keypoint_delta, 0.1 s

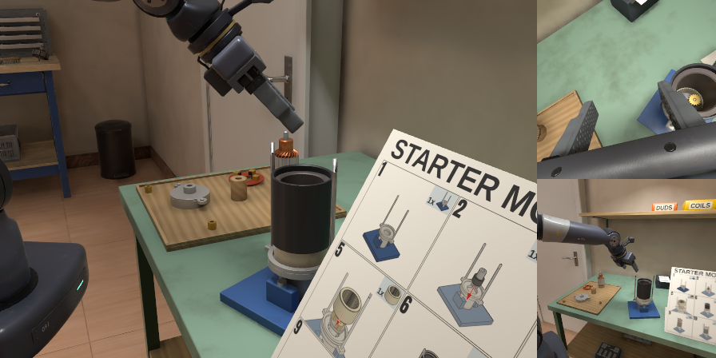R 25 158 668, 67 74 6, 9 0 -100, 70. Camera 394, 0 35 94, 100 1 0

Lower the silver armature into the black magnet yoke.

R514491542489498513507499526
